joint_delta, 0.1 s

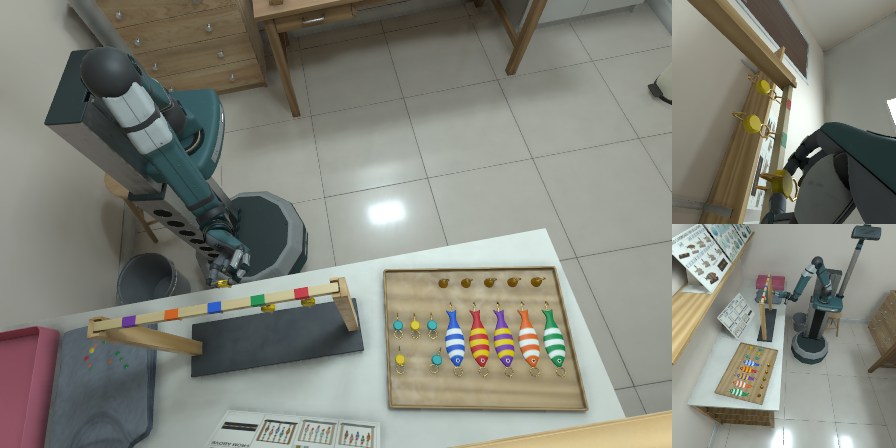R joints 60 25 133 -96 -73, 314 -502 1197, -11 -97 22, 88 1 48, 13, tips 17 27 107, 18 65 107, 6 44 65. Torso joints 648. Base. Camera 614 -685 1908, -9 40 -91, 99 0 -10

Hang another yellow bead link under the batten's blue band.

R500507493497500499t500500499i500498499m500500501 B500500500
